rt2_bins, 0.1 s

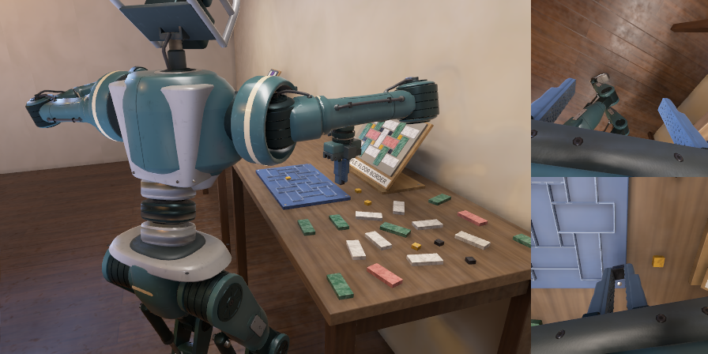R 441 -245 54, 0 -1 -100, 85 -53 0, 15. L 293 411 152, 0 0 -100, 86 -50 0, 110. Base. Camera -614 -585 485, 81 47 -36, 49 -87 -3

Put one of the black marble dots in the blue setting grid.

0 130 146 128 129 128 120 255 128 128 128 128 128 128 0 128 128 128
